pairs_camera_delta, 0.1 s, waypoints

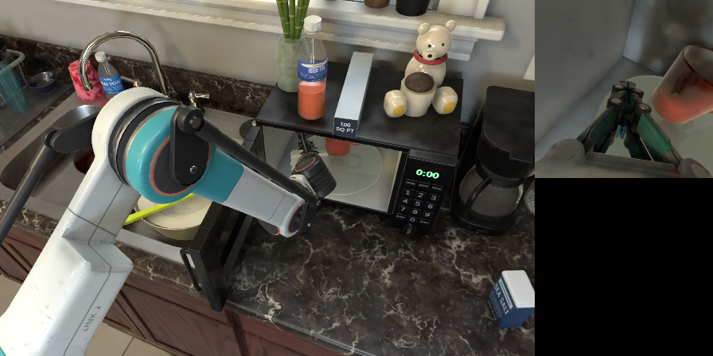R 102 -76 1083, 2 -30 95, 100 -6 -4, 0. Camera 1742, -7 -67 -74

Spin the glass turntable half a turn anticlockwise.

position x=+0 y=+27 z=-21 rotation rx=-0.6 ry=+0.2 rz=-0.1
